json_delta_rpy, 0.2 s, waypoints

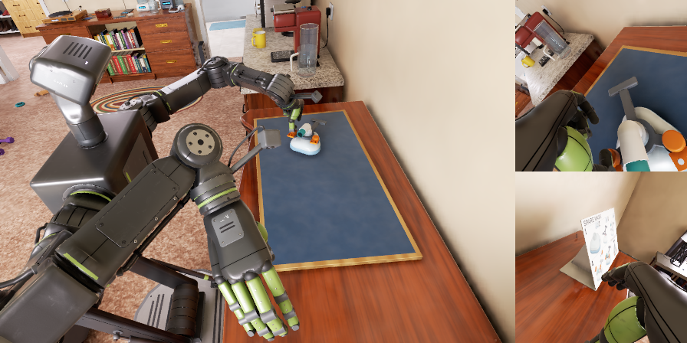R 424 -390 1217, 35 -14 -93, 15 -97 20, 96, tips 15 -12 123, 21 106 124, 4 106 125, -13 107 122, -28 104 102. L 547 287 1042, 2 3 -100, -40 -92 -3, 23, tips 16 -20 107, 16 -73 108, 6 -44 74, -10 -40 66, -22 -39 60. Base. Camera 422 -602 1619, -2 75 -66, 100 -4 -9

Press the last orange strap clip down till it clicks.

{"right": {"position": {"x": 0.2, "y": 0.0, "z": -0.1}, "rotation": {"roll": 0.1, "pitch": 0.0, "yaw": 0.0}}, "left": {"position": {"x": 0.2, "y": 0.5, "z": -1.5}, "thumb": {"thumb_x": 0.0, "thumb_y": -0.1, "thumb_z": 0.0}, "index": {"index_x": -0.1, "index_y": 0.1, "index_z": 0.0}, "middle": {"middle_x": 0.0, "middle_y": -0.1, "middle_z": -0.1}, "ring": {"ring_x": -0.1, "ring_y": -0.2, "ring_z": 0.0}, "little": {"little_x": 0.4, "little_y": 0.2, "little_z": -0.6}}, "base": {"forward": 0.1, "left": -0.1, "turn_left": 0.0}}
